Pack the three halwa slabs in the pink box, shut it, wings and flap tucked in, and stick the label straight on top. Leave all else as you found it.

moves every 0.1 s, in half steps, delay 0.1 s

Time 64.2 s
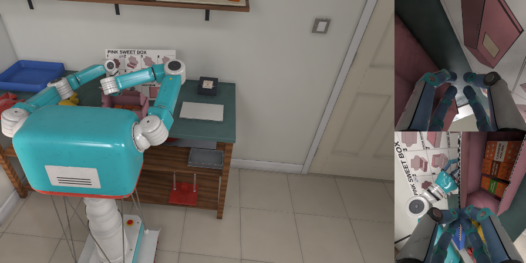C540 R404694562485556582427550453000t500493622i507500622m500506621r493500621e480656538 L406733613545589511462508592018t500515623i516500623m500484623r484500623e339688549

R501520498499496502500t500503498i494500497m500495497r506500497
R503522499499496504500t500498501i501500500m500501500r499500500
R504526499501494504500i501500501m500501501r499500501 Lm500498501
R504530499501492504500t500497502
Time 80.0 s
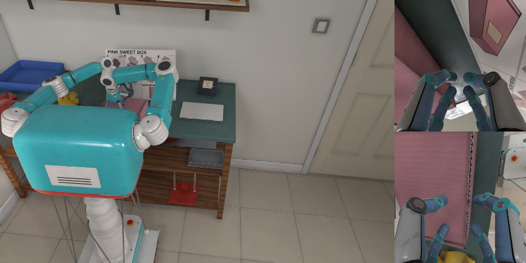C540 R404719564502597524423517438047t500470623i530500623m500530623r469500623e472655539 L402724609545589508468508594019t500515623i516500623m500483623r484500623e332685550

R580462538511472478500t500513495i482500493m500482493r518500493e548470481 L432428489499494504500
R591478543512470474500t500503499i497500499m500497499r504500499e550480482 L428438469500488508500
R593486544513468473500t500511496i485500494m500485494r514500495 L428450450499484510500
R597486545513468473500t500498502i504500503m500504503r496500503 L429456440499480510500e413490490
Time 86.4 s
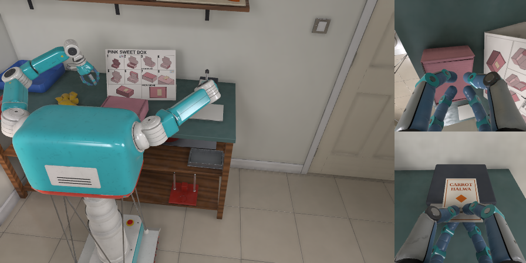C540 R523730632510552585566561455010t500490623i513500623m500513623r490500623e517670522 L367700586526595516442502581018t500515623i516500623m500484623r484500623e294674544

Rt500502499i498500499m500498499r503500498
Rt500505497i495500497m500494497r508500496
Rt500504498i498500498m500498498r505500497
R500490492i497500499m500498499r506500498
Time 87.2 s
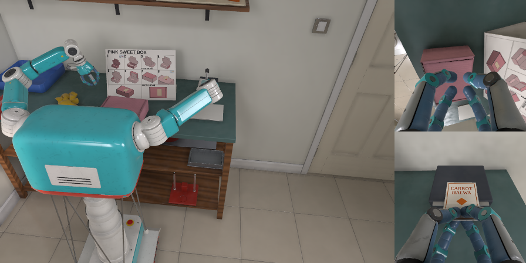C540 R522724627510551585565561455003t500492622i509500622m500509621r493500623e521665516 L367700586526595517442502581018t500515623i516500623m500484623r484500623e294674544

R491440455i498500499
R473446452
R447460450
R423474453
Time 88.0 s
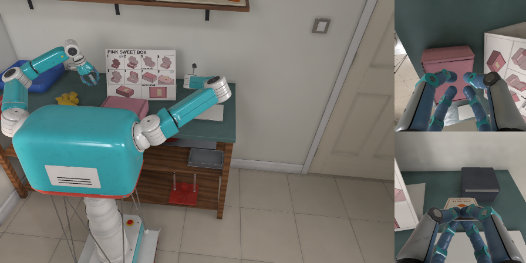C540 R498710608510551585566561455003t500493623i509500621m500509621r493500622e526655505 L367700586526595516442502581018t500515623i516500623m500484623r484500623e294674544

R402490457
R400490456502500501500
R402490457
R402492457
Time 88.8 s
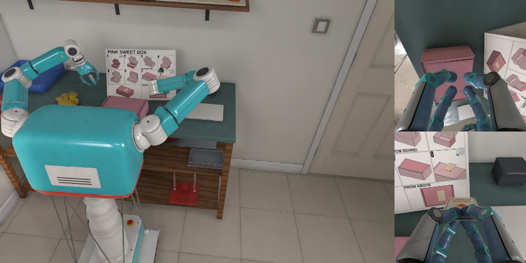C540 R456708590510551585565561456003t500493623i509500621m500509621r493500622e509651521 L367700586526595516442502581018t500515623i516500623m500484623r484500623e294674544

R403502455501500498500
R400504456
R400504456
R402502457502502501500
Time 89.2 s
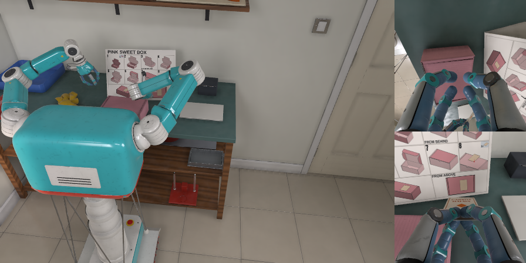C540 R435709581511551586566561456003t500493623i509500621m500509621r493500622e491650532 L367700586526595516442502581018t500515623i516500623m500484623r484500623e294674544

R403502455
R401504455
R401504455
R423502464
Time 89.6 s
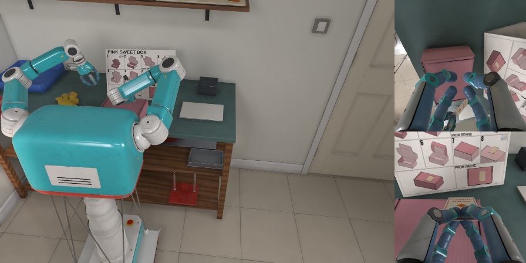C540 R414710571511550586565561456003t500493623i509500621m500509621r492500622e468652538 L367700586526595516442502581018t500515623i516500623m500484623r484500623e294674544

R464500482
hold
R503498499
hold
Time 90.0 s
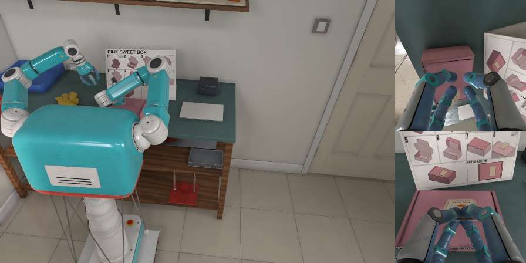C540 R407711568511550586565561456003t500493623i509500621m500509621r492500622e463653539 L367700586526595516442502581018t500515623i516500623m500484623r484500623e294674544

R501506504506500500500 L516502501496506492500
R505522518520500498500 L550514507486518483500
R506534527528500496500 L574524512478528476500
R506534527528502496500 L580526512475530471500
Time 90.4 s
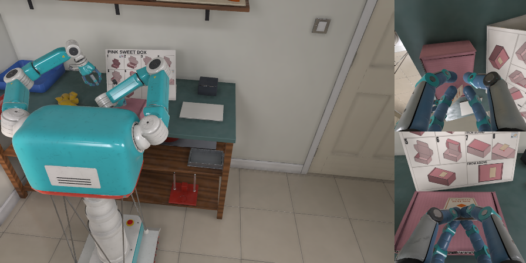C540 R408714571512542590566564461003t500493623i509500621m500509621r493500622e460657540 L374703587535594507450512586018t500515623i516500623m500484623r484500623e300678546

R503530516522500496500 L578524512475530471500
R500526506513500498500 L578524512477530472500
R502520501506500500500 L580524512477530472500
L578526512479528473500
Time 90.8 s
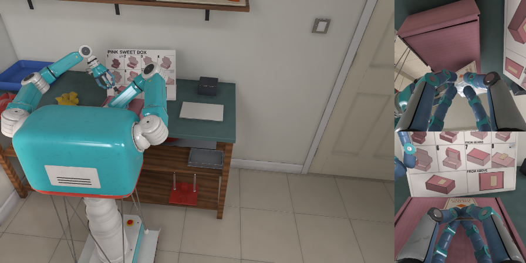C540 R408721575513529595567568470003t500493623i509500621m500509621r493500622e456662541 L391709590552583481475536590018t500515623i516500623m500484623r484500623e318685550

L574528506481524475500
R499496497 L568536498483520480500
L555540490490514486500
Rt500503498r504500499 L537544482495506494500
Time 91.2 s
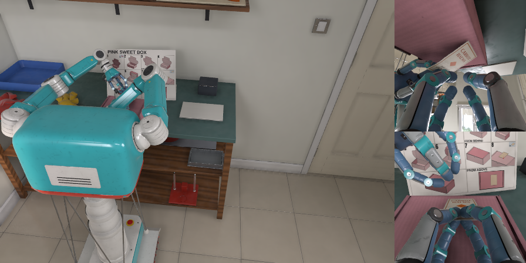C540 R409722575513529595567568470003t500493623i509500621m500509621r493500622e456663541 L407716590560570461497551586018t500515623i516500623m500484623r484500623e339686549

L520540483
L507534490500500500500
L501528496
L499528497
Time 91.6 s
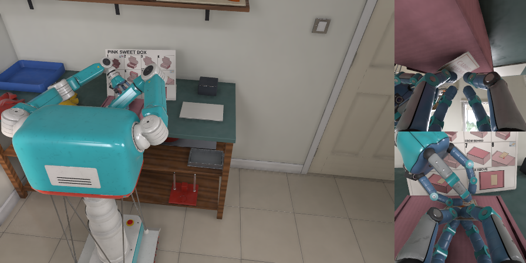C540 R408722575513529595567568470003t500493622i509500621m500509621r493500623e456663541 L411724588561568459500552585018t500515623i516500623m500484623r484500623e339691549

L499522497
hold
L501506498
Lt500503502i504500501
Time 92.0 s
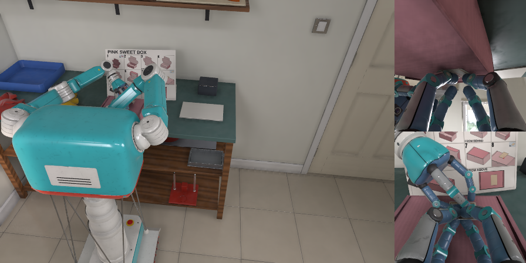C540 R408721575513529595567568470003t500492622i509500621m500509621r493500623e456663541 L410727587561568459500552586015t500513622i513500622m500484623r484500623e339693548

Lt500504503
Rt500502500i499500500m500499500r502500499 Lt500505503i505500502
Rt500501500i499500500m500499500r501500500 Lt500506503i506500502
Rt500499500i501500500m500501500r499500500 Lt500507503i506500503
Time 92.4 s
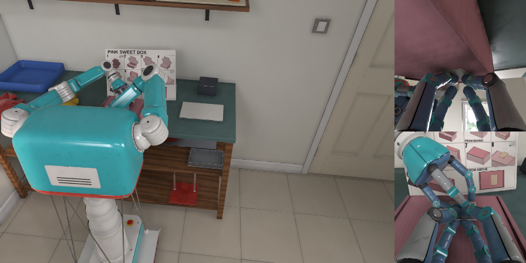C540 R408722575513529595567568470003t500492623i509500622m500509621r492500623e456663541 L410727587561568459500552586014t500512622i513500622m500484623r484500623e339693548

Rt500498500i502500500m500502500r498500500 Lt500508503i507500503
Ri500500499r498500500 Li508500503
Ri499500500m500499500r498500500 Lt500509504
Ri499500500 Lt500510504i509500504
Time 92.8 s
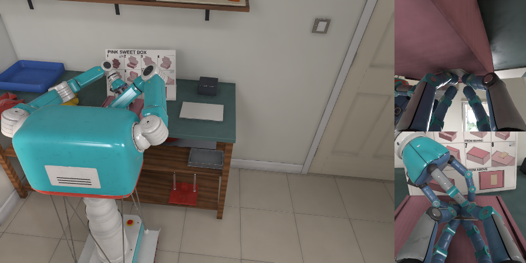C540 R408722574513529595567568470007t500490623i510500621m500510621r492500623e456663541 L410727587561568459500552586015t500512622i513500622m500484623r484500623e339693548

Rt500499499r497500500
Rr497500501 Lt500511504i510500504
R499496497 Lt500511504
R499494491m500499499 Lt500512504i511500504
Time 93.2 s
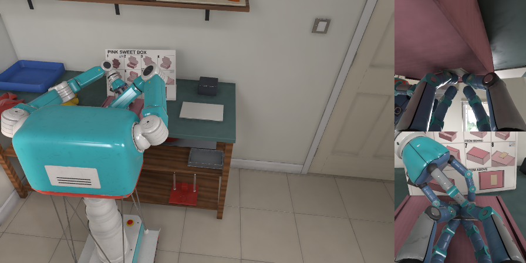C540 R408722574513529595567568470007t500490622i509500622m500509622r491500622e456663541 L410727587561568459500552586016t500513622i513500622m500484623r484500623e339693548

R497490484r497500501e487488496
R498486480m500498499r499500501e480474492 Lt500512504
R498482474m500495497r501500500e473466487 Lt500512504i511500503
R496482467e469462484 Li511500503
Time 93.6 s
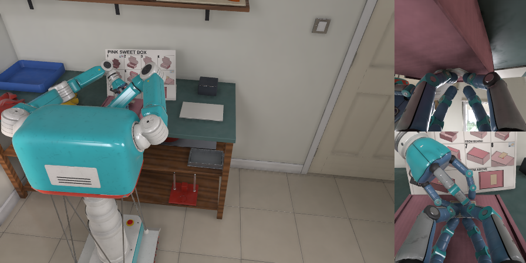C540 R408720572513529595567568470012t500489622i509500622m500514624r488500624e452658540 L411727587561568459500552585017t500515623i515500623m500484623r484500623e339693548

R493480462m500492495e466464483 Lt500512504
R495482463m500489494e469470484
R496488478r504500498e480482490
Rm500499500r506500497e494496498 Lt500509503i507500503
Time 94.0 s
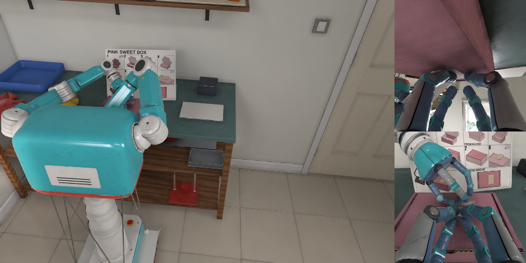C540 R407717565513529595567568470005t500489622i509500622m500507620r486500625e447652537 L411726587561568459500552586020t500518624i517500623m500484623r484500623e339692548

Rt500499500i501500500m500503502r500500498 Lt500509503i504500502
Rt500498501i502500501m500505503r498500500 Lt500508503
Ri502500501
Ri502500501m500503502 Li503500501
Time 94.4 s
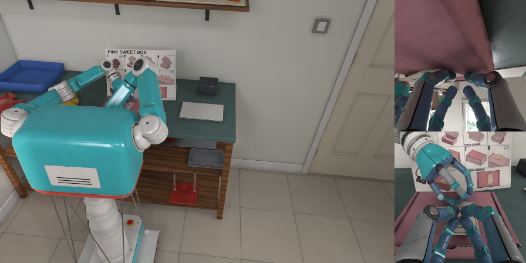C540 R407717565513529595567568470008t500488623i511500622m500510622r488500623e447652537 L411727587561568459500552586020t500517623i517500624m500484623r484500623e339692548

Rm500502501 Lt500507503
hold
hold
Li503500502
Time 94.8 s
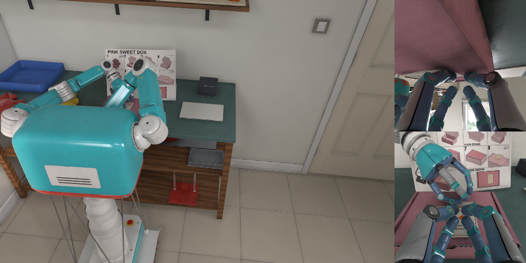C540 R407717565513529595567568470011t500488623i512500623m500512623r488500623e447652537 L411727587561568459500552586019t500517623i517500623m500484623r484500623e339692548

Lt500507503
hold
Rt500497500i503500500m500503500r497500500 Li503500501
R502498501489498501500t500493500i508500500m500508500r493500500 L498498499t500507503
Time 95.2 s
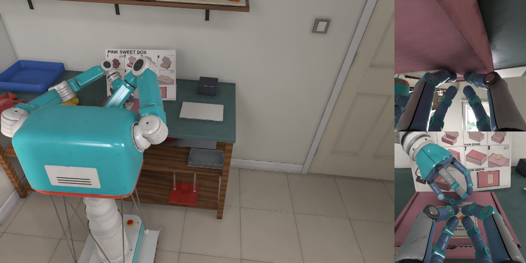C540 R407717565513529595567568470012t500487623i512500623m500512623r488500623e447652537 L411727587561568459500552586019t500516623i516500624m500484623r484500623e339692548

R501502503477494501500m500507500 L496484499t500506503
R501502503468492501500r495500500 L482478503t500506502i502500501
R500502500466492500500 L463478510t500502500i498500499
R500502500466492502500 L445488514t500496498
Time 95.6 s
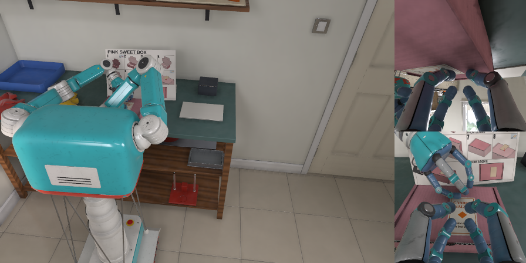C540 R407719566509545589568562461025t500481623i519500623m500519623r481500623e456649537 L408724588560568459500552585024t500522626i519500625m500484623r484500623e336691549

R502504501466492502500 L438500518t500494498
R502506501468492503500 L452512514t500495498
R500506500468492503500 L472518508
R502504501466492502500 L489516501i499500500
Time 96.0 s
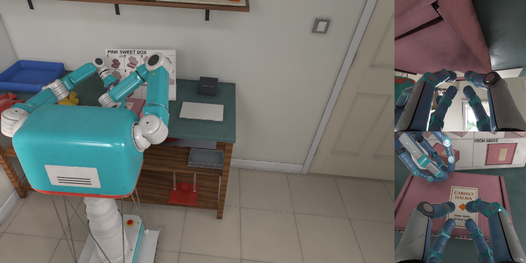C540 R407721565503565576570552452026t500481623i520500623m500519623r480500623e466647536 L397725591561568459500552585019t500516624i517500623m500484623r484500623e331692549

R501504503466492502500 L496512499
R501508503474492502500
R500514500482494503500
R500520500489498501500 Lt500502501
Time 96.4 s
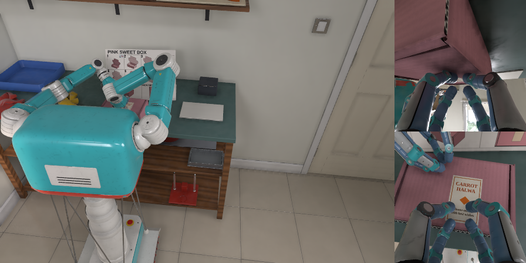C540 R407723566498580560572543446026t500481623i520500623m500519623r480500623e472648536 L396727592561568459500552586016t500514622i514500623m500484623r484500623e331693549

R500522500 Li502500501
R500514506 Lt500503502
R504504514 Lt500504502i503500501
R504502520
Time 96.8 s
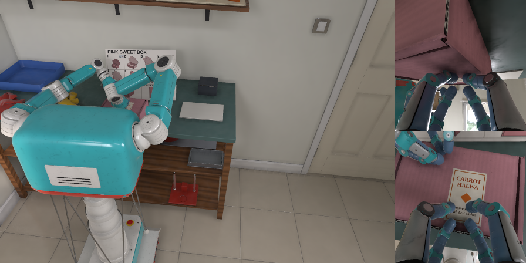C540 R407726567498582557572541445024t500481623i520500623m500518622r482500622e472650537 L396727592561568459500552586016t500514622i514500623m500484623r484500623e331693549

R506502521m500502501r497500501 Li504500501
R503500516m500503501 Lt500505502
Rm500504502r496500502
Rr496500502 Lt500506502i504500502
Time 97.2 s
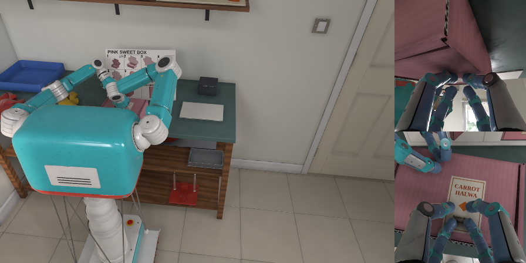C540 R408726570498582557572541444024t500481623i520500623m500518622r482500622e473651537 L396727592561568459500552586016t500514622i514500622m500484623r484500623e331693549

R502502501m500505502r495500502 Li505500502
hold
R503502509m500505502r494500502 Lt500506503
R505504518m500506503r494500503 Lt500507503i505500502
R506504527m500506503r494500503
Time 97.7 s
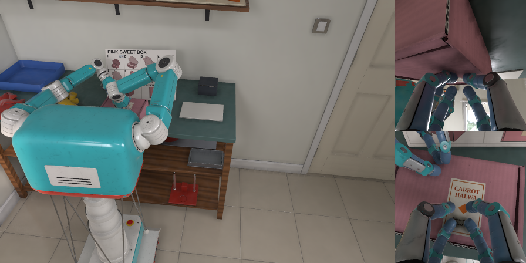C540 R408726571498582557572541445024t500481623i520500623m500518622r482500622e473651537 L396727591561568459500552586017t500514623i515500623m500484623r484500623e331693549

R507506531r494500503 Li505500502
R506506533m500506503r494500503 Lt500507503i505500502
R508506534m500507503r493500503
R508506534
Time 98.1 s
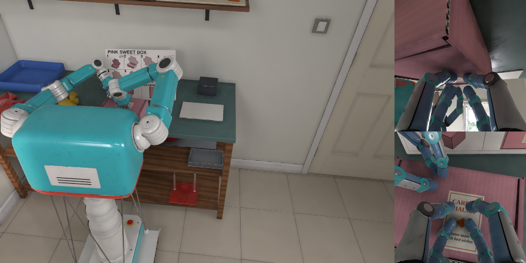C540 R409726578498582558572541445024t500481623i520500623m500518623r481500623e474652538 L396727591561568459500552586017t500515623i515500623m500484623r484500623e331693549

R508508534 Li505500502
R508508534m500508502 Lt500508503
R509508532r492500502 Li505500502
R506490521
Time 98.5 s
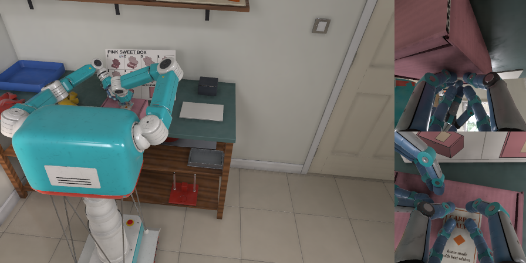C540 R410726584498582558572541445025t500481623i520500623m500519623r481500623e475653538 L396727591561568459500552586017t500515623i516500623m500484623r484500623e331693549

R504470508m500508503r492500503
R500468500m500505502
Rm500497499r503500499 L500506500
R501494498m500494498r506500498
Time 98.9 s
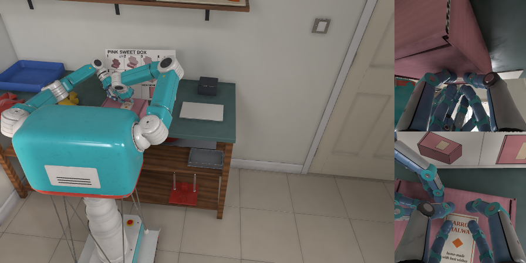C540 R410722585498582557572541444032t500481623i520500623m500525625r474500625e475651537 L396727591561568459500552585017t500515623i516500623m500484623r484500623e331693549

hold
Lt500509503
hold
R499496502
hold
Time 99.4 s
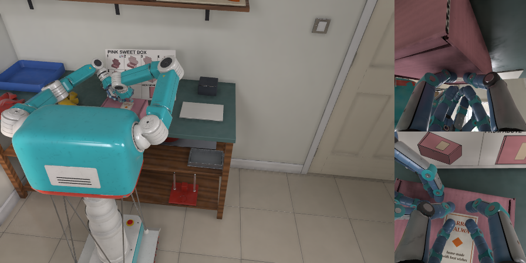C540 R410721585498582558572541444026t500481623i520500623m500520623r480500624e475651537 L396727591561568459500552585017t500515623i516500623m500484623r484500623e331693549

R499496502
hold
hold
R512466476t500497500i503500500m500502500r498500500e515470484 L485468500t500512503i508500501m500498500r498500500
R525438453497500501500t500489500i511500500m500510500r490500500 L468432501501498503500t500518503i514500501m500493500r493500500
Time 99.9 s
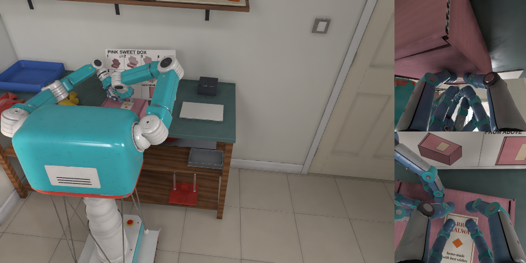C540 R411719584498582558572541444027t500480623i520500623m500520623r480500624e476649536 L395725592560568459499552585023t500520625i518500624m500484623r484500623e329692550

R544434440492504504500t500485500i514500500m500514500r486500500 L444418491507494504500t500509500i507500500
R559448437486506506500i512500500 L427430477512490510500t500498498i501500499m500495500
R570462438483508507500 L412446473513488512500t500493498e391498487
R575468440481510507500 L408452471512488514500
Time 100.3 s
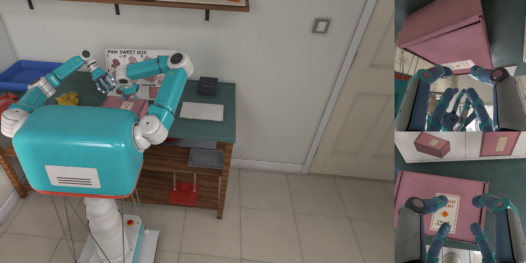C540 R423708571497586551569539439054t500466623i533500623m500533623r467500624e491641527 L380711589558574468491546588034t500526624i524500624m500478623r478500623e310689548

R580468439481510509500 L407454469514486515500t500497499
R580468437481510509500 L407454469514486515500
R580470437481510509500 L407456469514488515500i499500500
R572472443481508509500e570498430 L415458471513488512500
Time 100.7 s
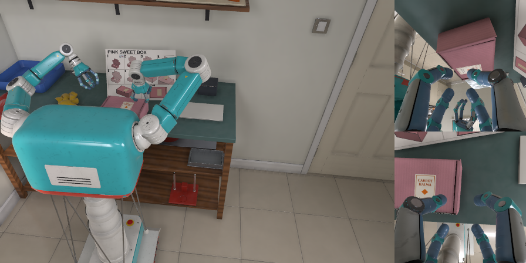C540 R440702557494592539561534429056t500465623i535500623m500534623r466500624e510639514 L360702583552583482477534591032t500523623i523500623m500477623r478500623e290684542

R545482464487504507500 L448474480508492509500
R515492486 L481490492
R500498500498502499500
hold
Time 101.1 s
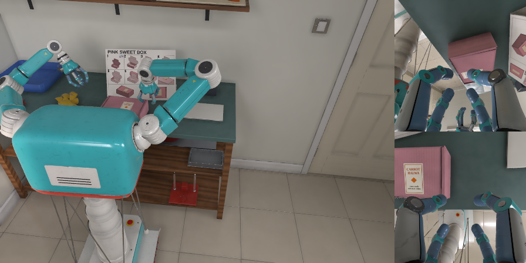C540 R446700553492594534559532425056t500465623i535500623m500534623r466500624e515639508 L354699581549586486472530591031t500523623i523500623m500477623r478500623e284682539

hold
hold
L501496498
R500496500
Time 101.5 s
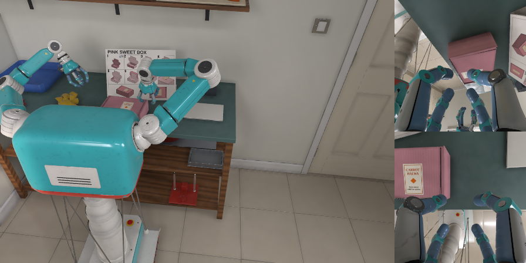C540 R446700553493594533559531425056t500465623i535500623m500534623r466500624e515639508 L354699581549586486473530591031t500523623i523500623m500477623r478500623e284682539

hold
hold
hold
hold
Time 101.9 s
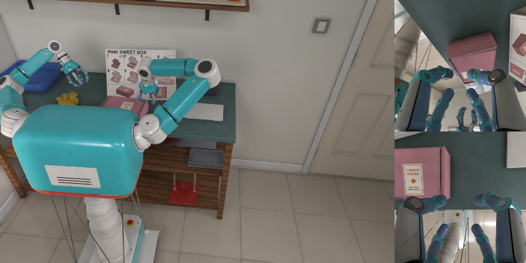C540 R446700553493594534559531425056t500465623i535500623m500534623r466500624e515639508 L354699581549586486473530591031t500523623i523500623m500477623r478500623e284682539

hold
hold
hold
hold
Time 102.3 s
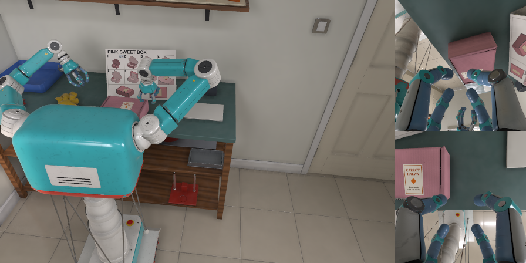C540 R446700553493594534559531425056t500465623i535500623m500534623r466500624e515639508 L354699581549586486473530591031t500523623i523500623m500477623r478500623e284682539

done
